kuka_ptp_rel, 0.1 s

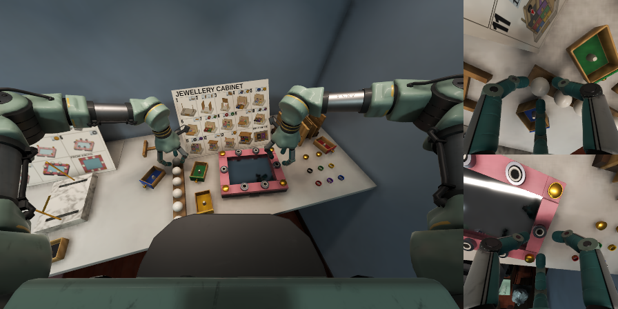R joints 101 37 -112 106 -114 89 -44, 489 -191 904, 2 -4 -100, -9 -100 4, 43, tips 0 -29 147, 26 15 147, -26 15 147. L joints 98 41 -117 97 -109 79 -73, 514 241 855, 0 -1 -100, -26 -96 1, 44, tips 0 30 146, 26 -15 147, -26 -15 147. Torso joints 350. Base. Head 0 50. Camera 104 0 1380, 64 0 -77, 0 -100 0

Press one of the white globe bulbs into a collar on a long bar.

R: GRIP(43.6)
L: GRIP(44.1)
